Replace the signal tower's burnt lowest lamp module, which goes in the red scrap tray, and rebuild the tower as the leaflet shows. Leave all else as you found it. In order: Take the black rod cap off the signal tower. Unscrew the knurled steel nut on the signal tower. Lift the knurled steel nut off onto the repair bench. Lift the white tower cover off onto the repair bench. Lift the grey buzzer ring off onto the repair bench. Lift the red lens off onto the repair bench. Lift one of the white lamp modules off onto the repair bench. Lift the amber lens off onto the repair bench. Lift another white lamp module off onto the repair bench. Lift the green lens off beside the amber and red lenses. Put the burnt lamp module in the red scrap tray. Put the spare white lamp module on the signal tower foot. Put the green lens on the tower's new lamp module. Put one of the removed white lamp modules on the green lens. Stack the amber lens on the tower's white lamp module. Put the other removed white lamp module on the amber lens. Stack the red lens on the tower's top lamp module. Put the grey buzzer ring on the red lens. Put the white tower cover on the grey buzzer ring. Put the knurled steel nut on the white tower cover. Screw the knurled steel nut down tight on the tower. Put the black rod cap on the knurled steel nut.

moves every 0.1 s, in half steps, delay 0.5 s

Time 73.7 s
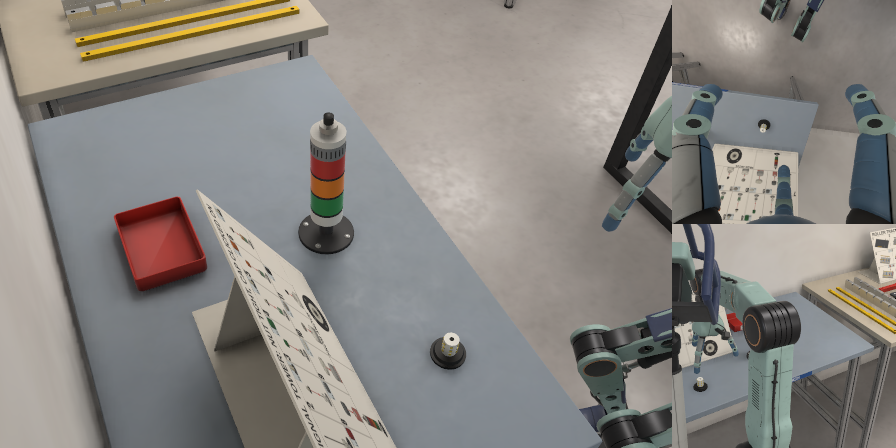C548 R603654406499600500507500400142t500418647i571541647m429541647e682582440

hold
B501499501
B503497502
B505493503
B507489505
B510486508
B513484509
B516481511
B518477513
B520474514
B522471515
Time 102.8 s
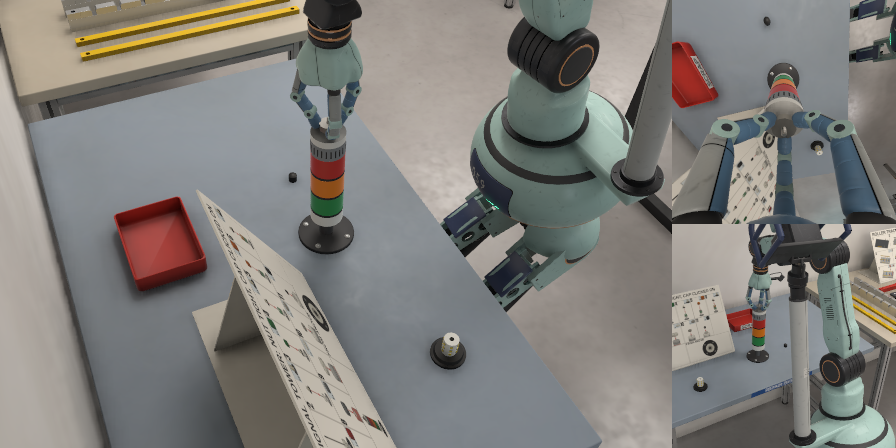C548 R499669457500600500595500468022t500481647i516510646m484510646e570587502

hold
hold
hold
hold
hold
R500498500500504500500t500507498i494494497m507495497
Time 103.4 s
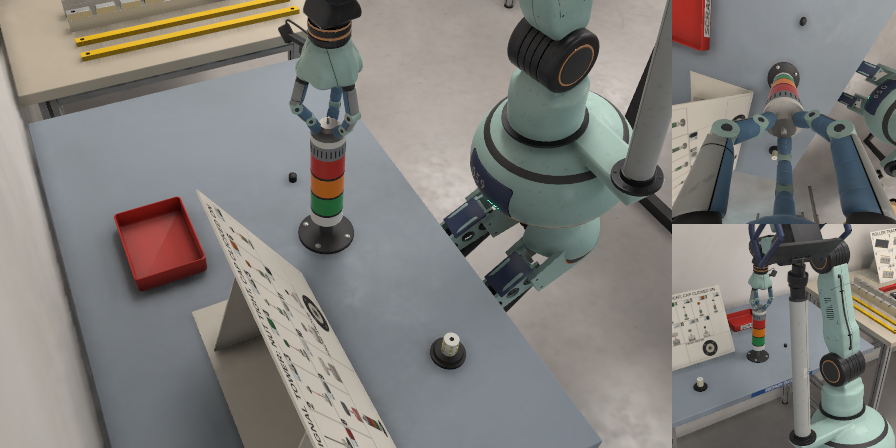C548 R499669457500600500596500527022t500481647i517509647m484510646e570587502

R500498500500512500500t500499500i499500500m501500500
R500498500500528500500t500498500i502501500m498501500
R499498502500548500500t500496500i503502500m496502500
R499498502500576500500t500496499i503502499
R500500500500598500500
R500502500501610498500
R500500500501612498500
R500500500503610500500
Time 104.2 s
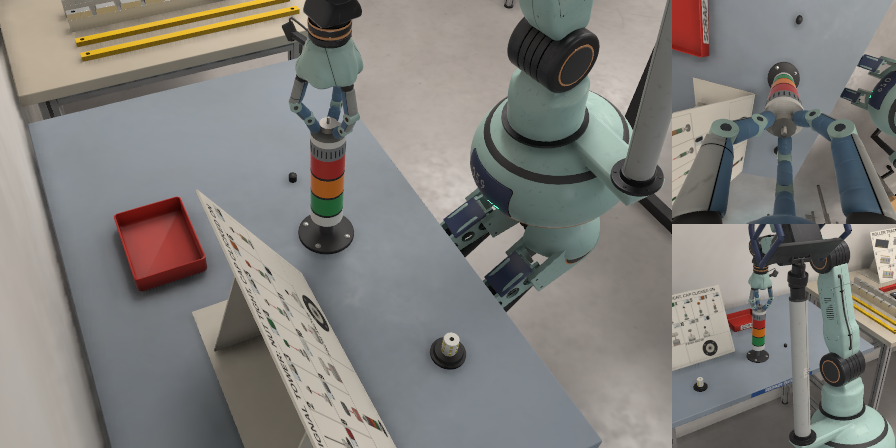C548 R499668457500600500599500516026t500479647i518510647m483511647e570587502

R501500498502610501500
R500500500500612500500
R500500500500610500500
R500500500501610498500
R500500500501612498500
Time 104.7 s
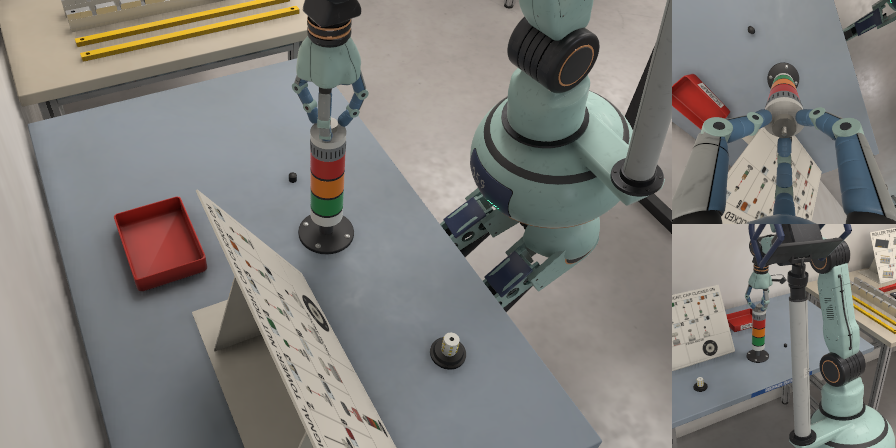C548 R499668457500600500574500433033t500475646i521512646m479513647e570587502

R500500500500610500500
R500500500500612500500
R500500500500610500500
R500500500500612500500
R500500500500614500500
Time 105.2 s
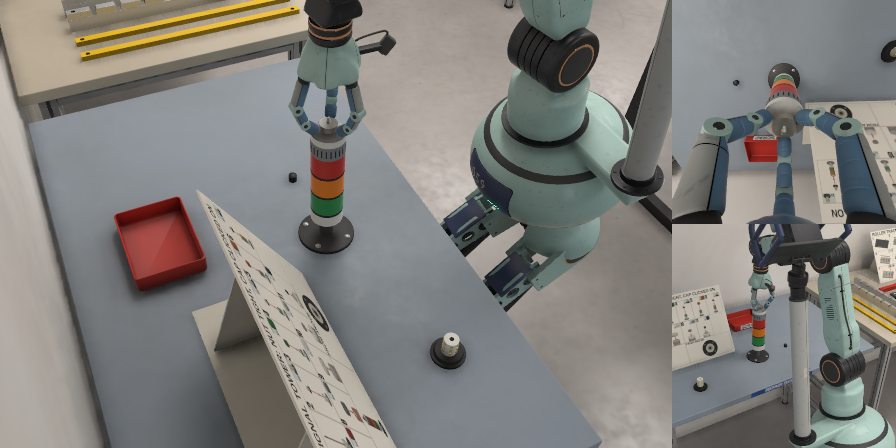C548 R499668457500600500479500402033t500475646i521512646m479513647e570587502

R500500500500612500500
R500500500501610498500
R500500500501610498500
R500500500500612500500
R500500500502610501500
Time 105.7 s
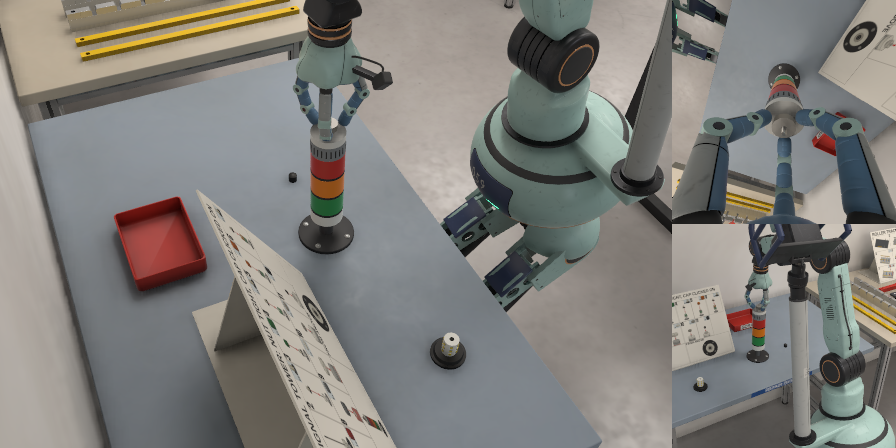C548 R499668457500600500405500468033t500475646i521512646m479513647e570587502

R500500500502610501500
R500500500500610500500
R500500500500610500500
R500500500501612498500
R500500500501612498500
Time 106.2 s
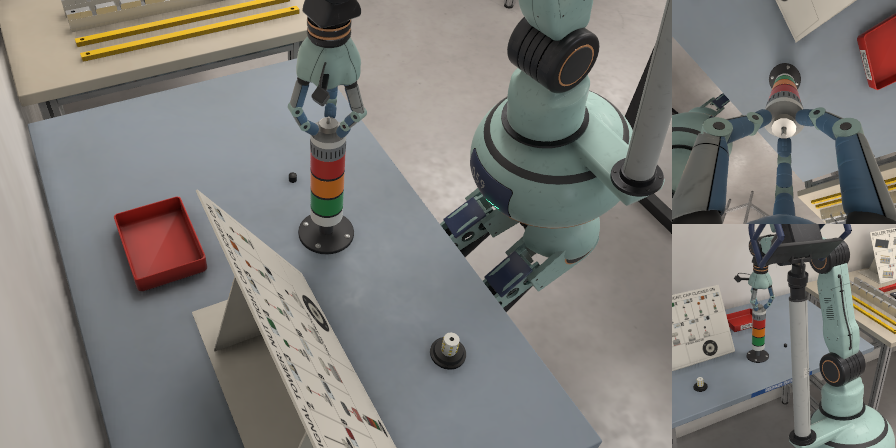C548 R499668457500600500426500567033t500475646i521512646m479513647e570587502

R500500500500604500500
R500500500502564501500
hold
R500500500500504500500
hold
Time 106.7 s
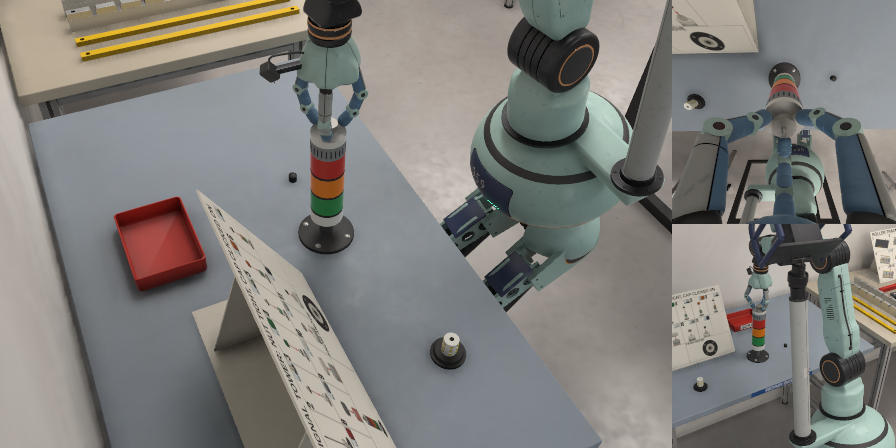C548 R499668457500600500520500598033t500475646i521512646m479513647e570587502

hold
hold
hold
hold
R500502500
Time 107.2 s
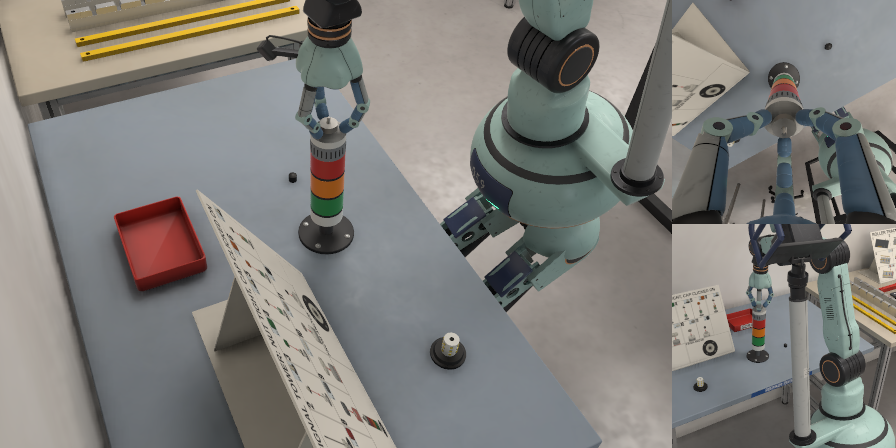C548 R499668457500600500564500577033t500475646i521512646m479513647e570587502

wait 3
R500500500500498500500t500505500i496498500m505497499
hold
R500500500500496500500t500505500m505497500
R500500500500490500500i496498500m499500500
R500500500500472500500t500501500i499500500m501499500
R500500500500450500500t500506497i493496496m509495495
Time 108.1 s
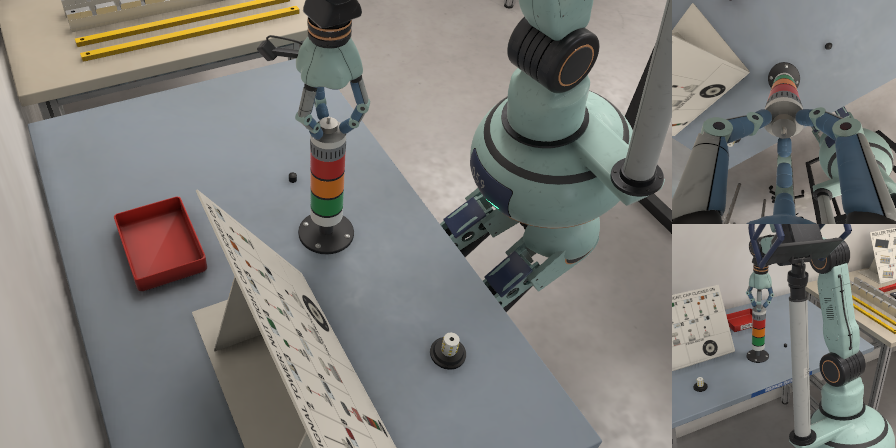C548 R499669457500600500564500576033t500475646i521512646m479513647e570587502

R500500500500422500500t500511495i487492493m516491492
R500500500500400500500t500512495i487490493
R500498500497390500500t500512495i487490493m515492492
R500498500497390500500t500513494i486488492m517491491
R500498500500390500500t500515493i484487490m519490490
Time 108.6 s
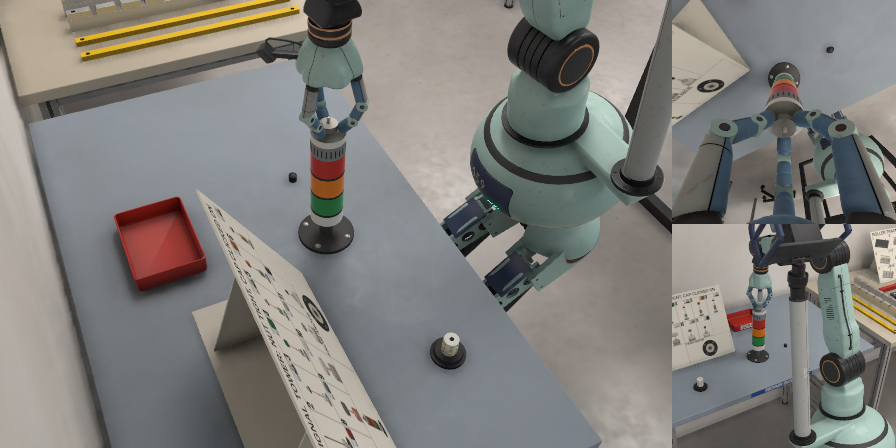C548 R499669457500600500555500583026t500479647i517511647m481511647e570587502

R500498500500386500500i483487489m520489489
R500498500500388500500i483487489m519489489
R500498500499388502500
R501498498498388499500
R501498498498386499500
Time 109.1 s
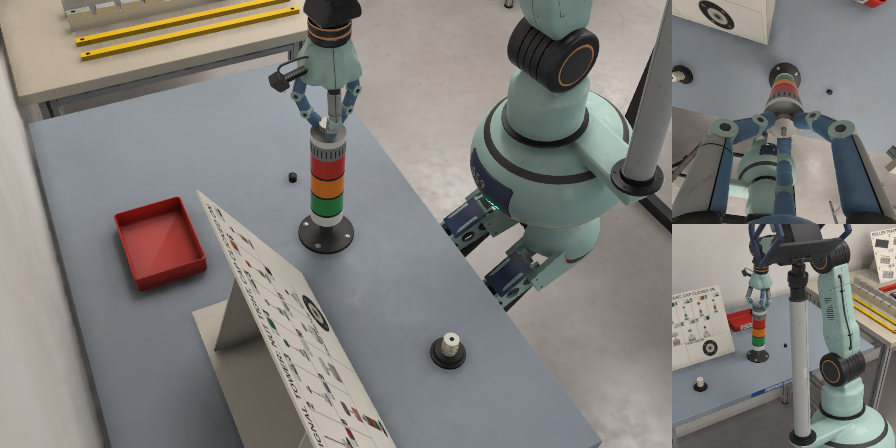C548 R499669457500600500471500596022t500481646i516511646m484510646e570587502

R501498498500388500500
R501498498499388502500
R500498500500390500500t500515492i484486489
R500498500500388500500
R501498498500390500500
